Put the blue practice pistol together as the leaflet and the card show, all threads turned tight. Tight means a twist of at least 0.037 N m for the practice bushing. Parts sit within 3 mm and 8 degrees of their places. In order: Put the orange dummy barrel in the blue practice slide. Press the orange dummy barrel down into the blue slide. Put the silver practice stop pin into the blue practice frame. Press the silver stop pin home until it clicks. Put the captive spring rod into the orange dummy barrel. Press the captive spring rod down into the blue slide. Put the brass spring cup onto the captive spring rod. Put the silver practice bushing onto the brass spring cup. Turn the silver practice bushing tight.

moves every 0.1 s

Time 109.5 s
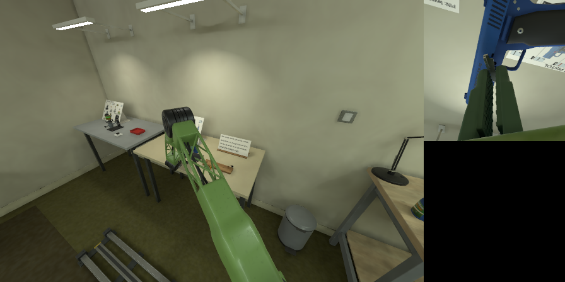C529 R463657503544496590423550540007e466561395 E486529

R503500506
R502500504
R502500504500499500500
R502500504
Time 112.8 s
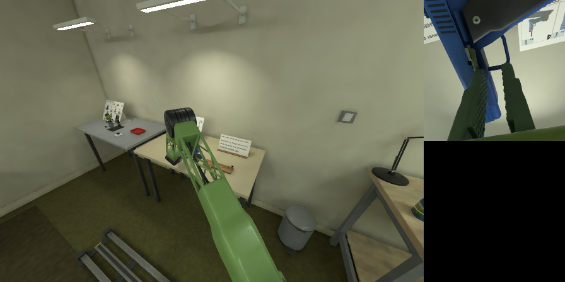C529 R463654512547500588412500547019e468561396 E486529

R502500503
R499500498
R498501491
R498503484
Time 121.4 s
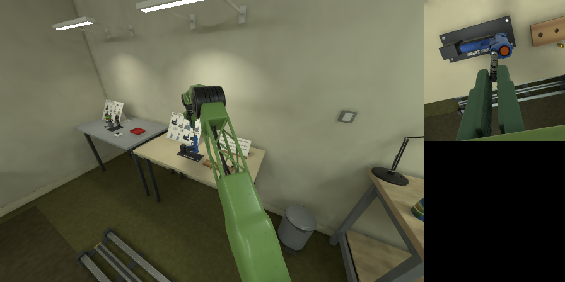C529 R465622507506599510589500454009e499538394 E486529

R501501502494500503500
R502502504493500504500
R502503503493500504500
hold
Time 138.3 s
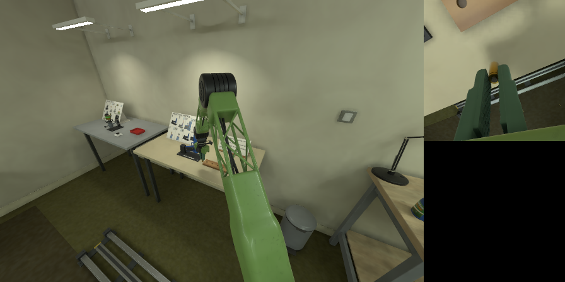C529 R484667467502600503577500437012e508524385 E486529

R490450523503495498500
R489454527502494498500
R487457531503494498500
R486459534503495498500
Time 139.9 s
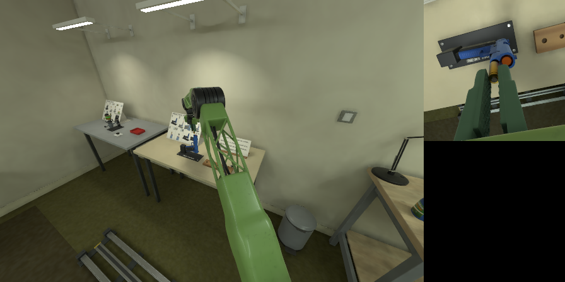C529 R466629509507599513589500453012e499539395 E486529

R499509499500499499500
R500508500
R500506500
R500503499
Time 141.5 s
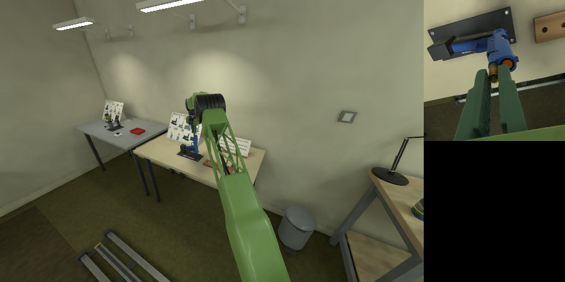C529 R466634509500600500589500454012e501547401 E486529

R500513500
R500511500
hold
hold
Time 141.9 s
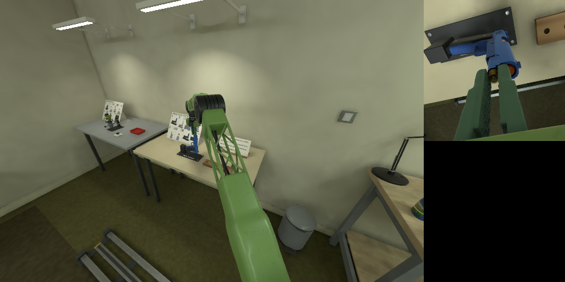C529 R466638509500600500589500454012e500548402 E486529

hold
R500500500500500500518
hold
hold
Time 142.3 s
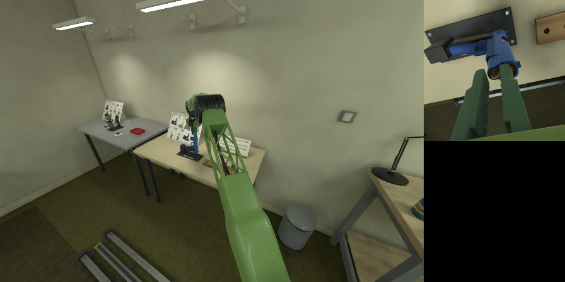C529 R466638509500600500589500454016e500548402 E486529

hold
R500500500
R500492500
R503484498500499500500
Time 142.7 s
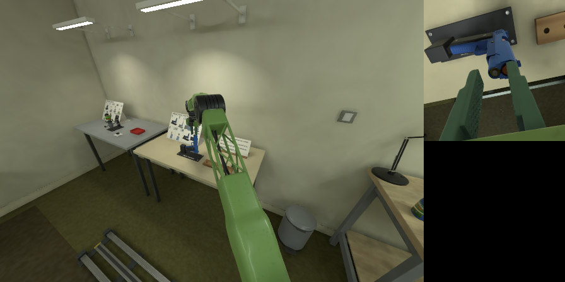C529 R466636509500600500589500454030e501547401 E486529

R516482491500495500500
R529486485500491500500
R539496480500486500500
R543507477500481500500
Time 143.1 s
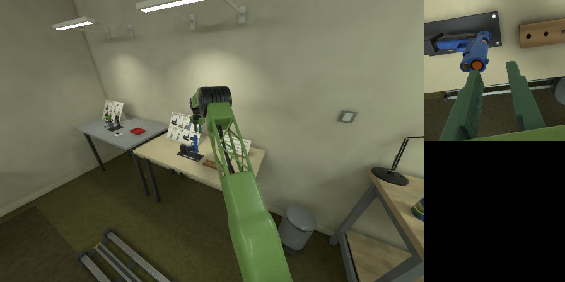C529 R474631504500600501593500463030e508537396 E486529

R544515477499480500500
R544517477499480500500
R543520478500480500500
R542521477500480500500
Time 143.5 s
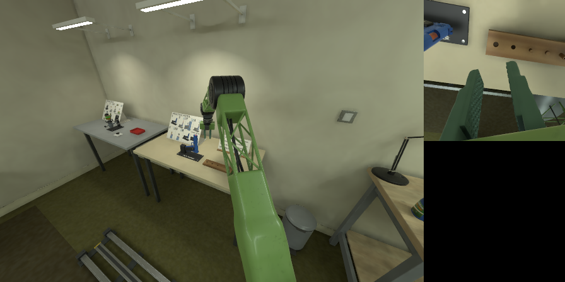C529 R496639493500600500600500497030e519527390 E486529

R541523478500480500500
R541524479500480499500
R540524478499481499500
R539527479499481500500
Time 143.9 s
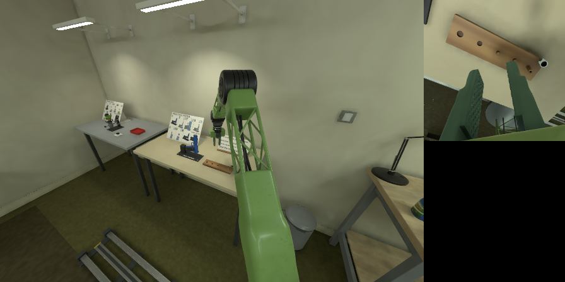C529 R515649483500600500596500528030e528523388 E486529

R539529480500481500500
R538529480500481500500
R537530481500481500500
R535533482500481500500
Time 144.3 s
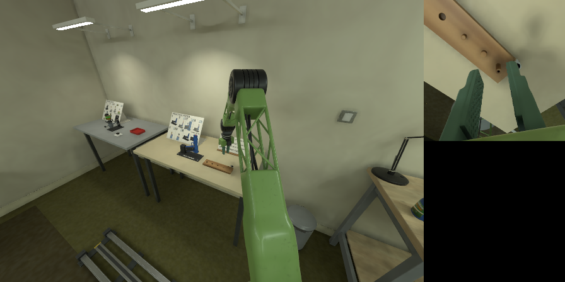C529 R530661476500600500586500552030e537523388 E486529

R531534483500485499500
R525533486500489499500
R516527492500494500500
R508519496
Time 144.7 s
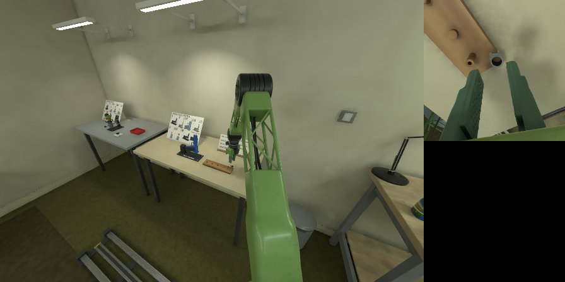C529 R543677469500600500573500569030e544527392 E486529

R503510498
hold
R500500500
hold
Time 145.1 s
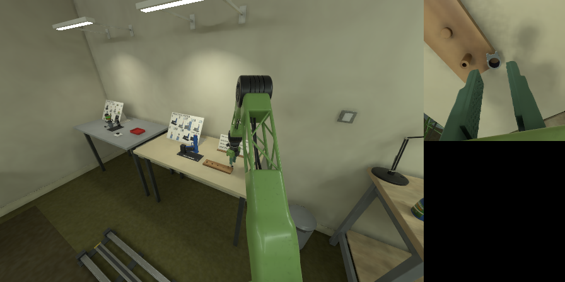C529 R544679468500600500573500569030e544528393 E486529

R500502500
R500507499500501500500
R500513499500502500500
R500515500500502500500
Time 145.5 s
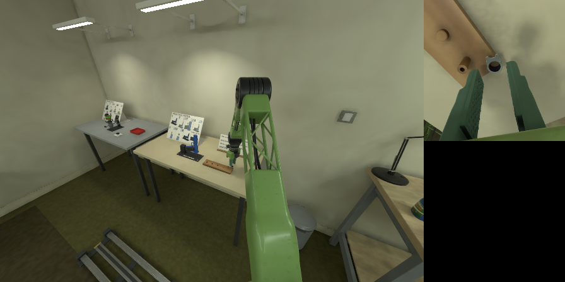C529 R544683468500600500574500567030e544529395 E486529

R500513500500502500500
R500512500
R500511500
R500506500
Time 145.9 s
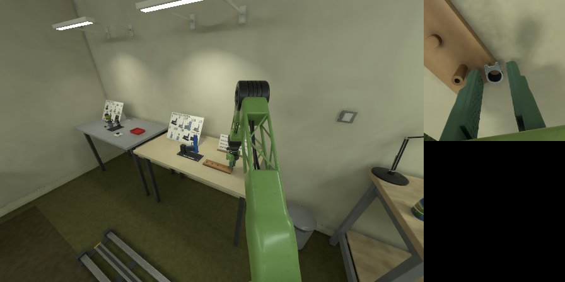C529 R544688468500600500575500566030e544533398 E486529

R500501500
hold
hold
R500500500500500500471
hold
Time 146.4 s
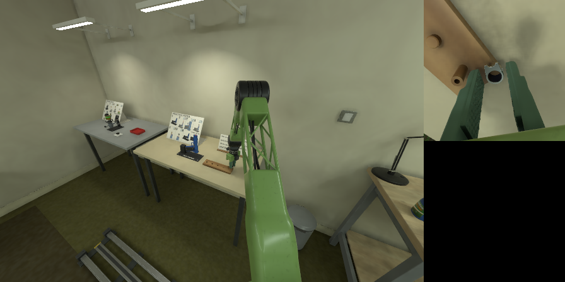C529 R544688468500600500575500566025e544533398 E486529

hold
hold
hold
hold
R500499500
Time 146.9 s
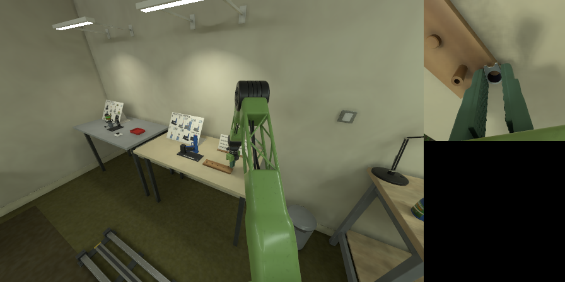C529 R544688468500600500575500566018e544533398 E486529

R500492500
R499483501
R494472503500495500500
R487466507500488500500
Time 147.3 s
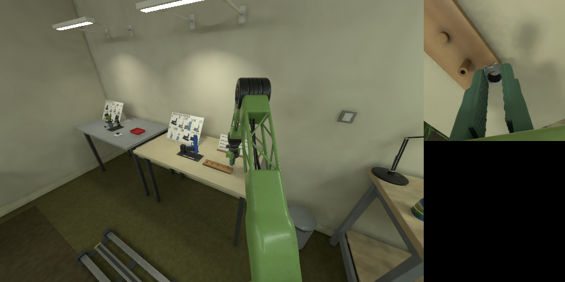C529 R543683469500600500574500567018e543529395 E486529

R479462511500479501500
R472462515501471501500
R467463518501468501500
R464464519501468501500
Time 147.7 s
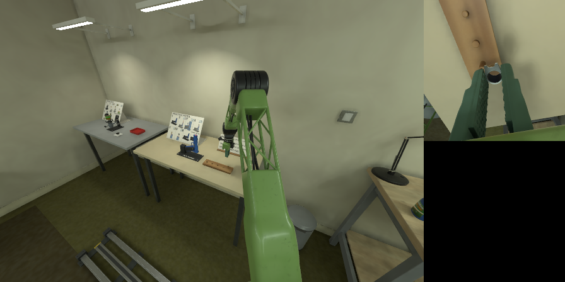C529 R531664475498600501540500592018e537523389 E486529

R463467520502468501500
R462468520502468502500
R462469520502468502500
R462471521502468501500
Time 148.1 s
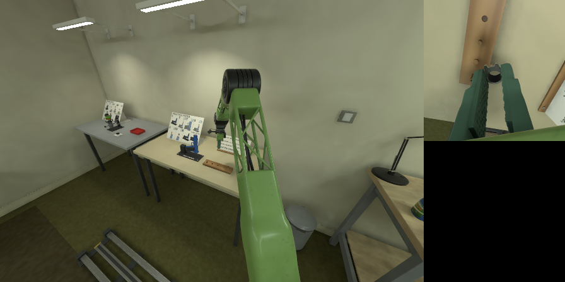C529 R514650484496600502492498600018e529522387 E486529

R460472521503468501500
R459473521503469501500
R459475522503469501500
R458477523503469500500
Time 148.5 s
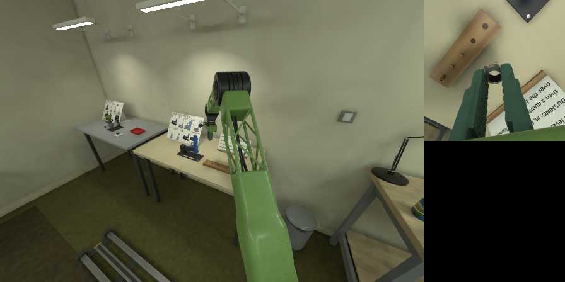C529 R496637493493600503446494584018e521525388 E486529

R457479523504470500500
R457481523504471501500
R458487522503476501500
R462495521502482500500
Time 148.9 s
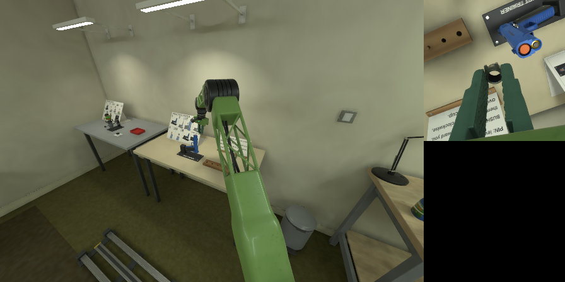C529 R477629503491600505416490553018e511532393 E486529

R473504515501489500500
R486511508
R495509503
hold
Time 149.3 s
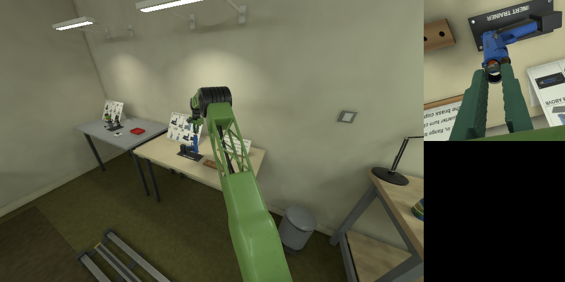C529 R469632507491599504411490545018e506539397 E486529

hold
hold
R500504500
R501508500499499500500
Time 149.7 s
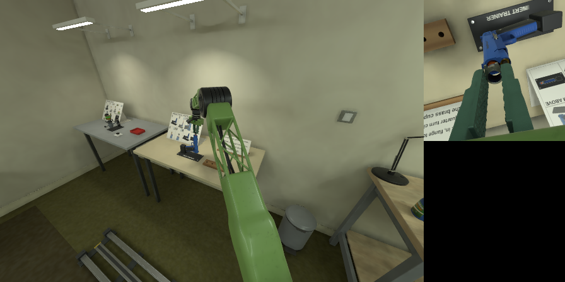C529 R469632507491599505411490545018e506539397 E486529

R501508500
R500506501
R500503500
hold
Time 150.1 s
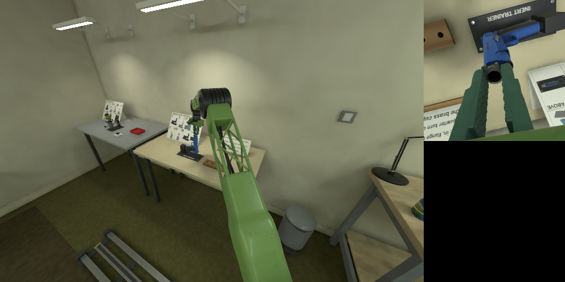C529 R469635507491600504411490544018e506540398 E486529

R501501499
R501501499
R501501500499500498500
R501501500497500496500
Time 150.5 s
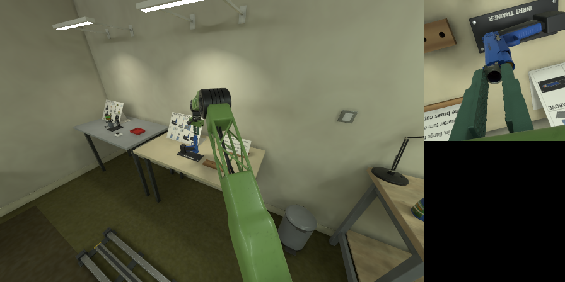C529 R470636507493600503411492544018e506540398 E486529

R501502500496500494500
R501503499497500494500
R500502500498500496500
R501501500499500498500
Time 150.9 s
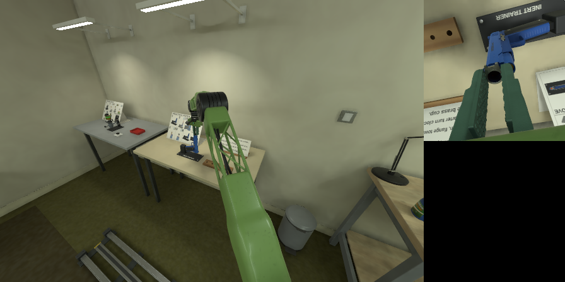C529 R470636507499600499410500544018e503545400 E486529

hold
hold
R500503500
R500506500
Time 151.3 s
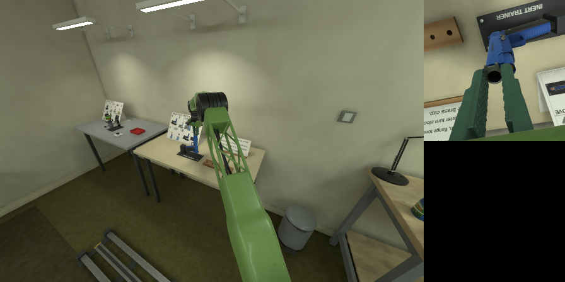C529 R470637507500600499410501544018e503545401 E486529

R500505500
hold
hold
R500500500501500500510
R500499500501500500505
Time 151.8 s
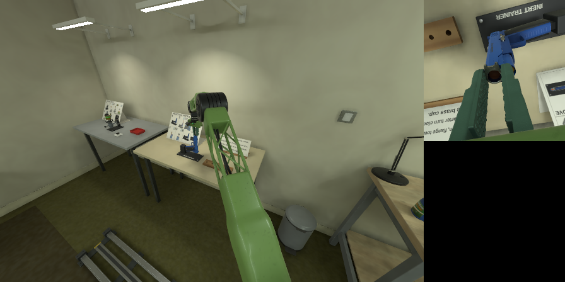C529 R469638507500600499410500544019e503545400 E486529

R500499500501500500500
hold
hold
hold
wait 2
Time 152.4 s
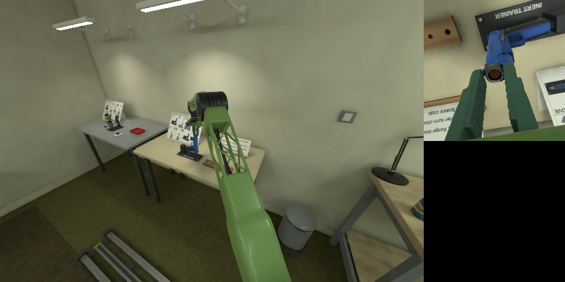C529 R469638507500600500410500544023e503544400 E486529

R500500500500500500478
hold
hold
R500500500
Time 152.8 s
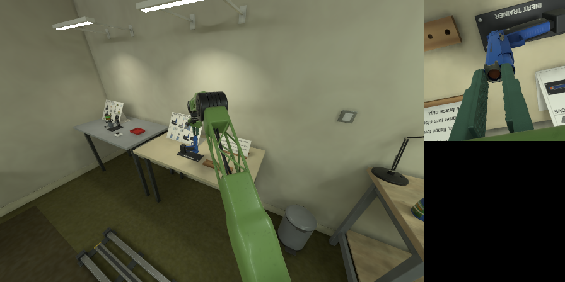C529 R469638507500600500410500544018e503544400 E486529

hold
hold
R500501500500503500500
R500502500500509500500
R500502500500518500500
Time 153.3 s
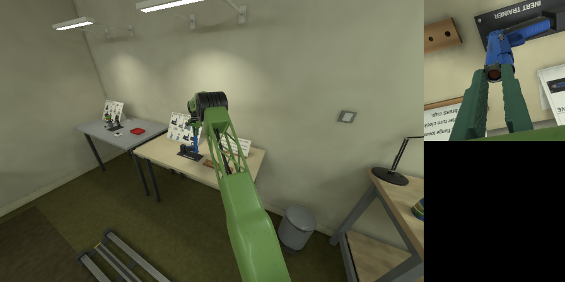C529 R469638507500600500413500550018e503544400 E486529

R500502500500529500500
R500502500500537500500
R500502500500540500500
R500502500500541500500
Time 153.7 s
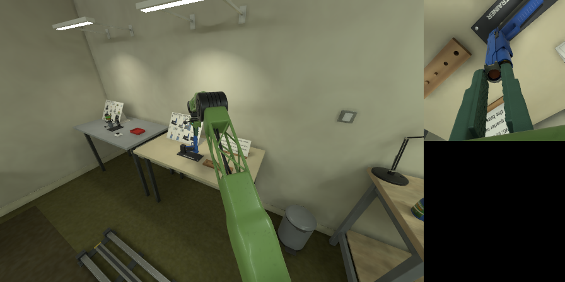C529 R469638507500600500443500582018e503544400 E486529

R500502500500542500500
R500502500500541500500
R500502500500541500500
R500502500500538500500
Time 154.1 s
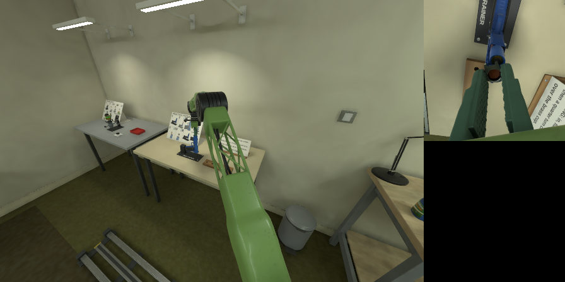C529 R469638507500600500510500600018e503544400 E486529

R500502500500533500500
R500502500500526500500
R500502500500518500500
R500502500500511500500
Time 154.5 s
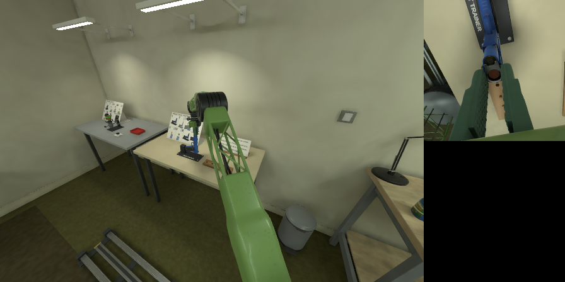C529 R469638507500600500547500588018e503545400 E486529

hold
R500502500500502500500
hold
hold
R500500500500501500540
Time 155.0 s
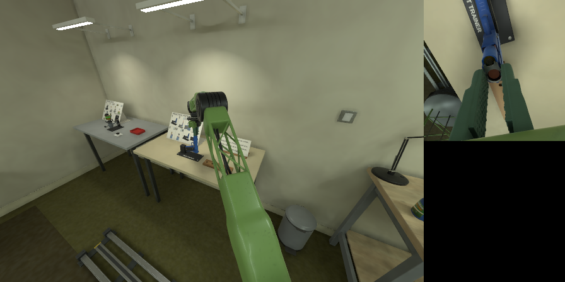C529 R469638507500600500550500586018e503544400 E486529

R500498500500501500540
R500491500500501500540
R499484498500501500538
R497477494
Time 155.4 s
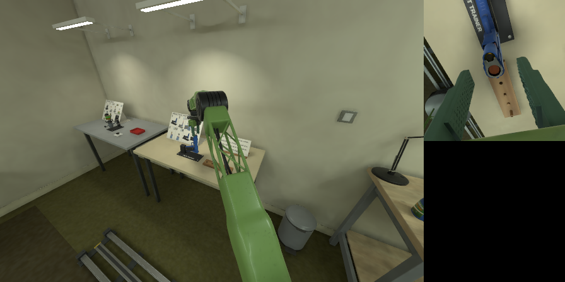C529 R469634506500600500551500586061e503543399 E486529

R494473489
R490473482
R488476478
R490481481
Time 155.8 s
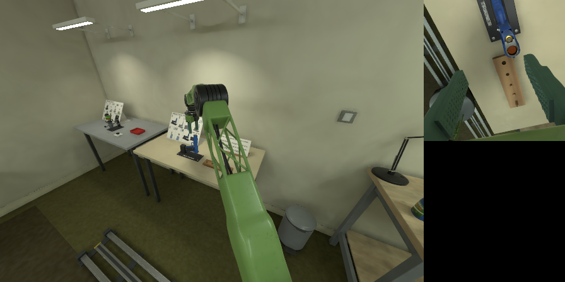C529 R465623499500600501551499586070e502535392 E486529

R493488487
R497495494
hold
R500500500
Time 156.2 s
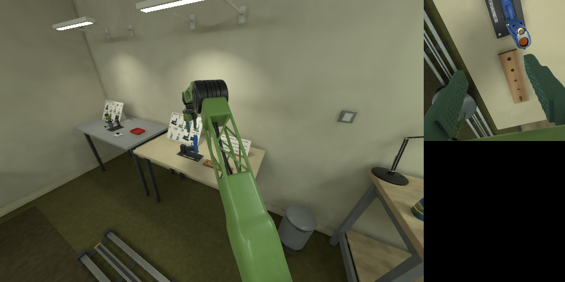C529 R464619496500600500552499586070e501531389 E486529

hold
hold
hold
hold
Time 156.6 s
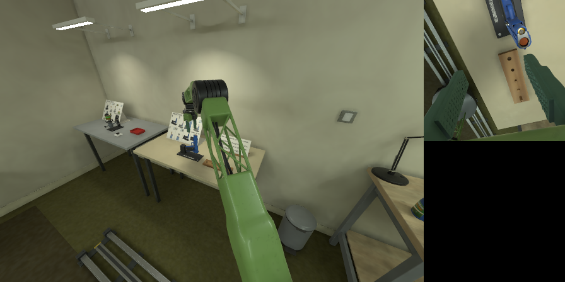C529 R464619496500600500552500586070e501531389 E486529

hold
hold
hold
hold
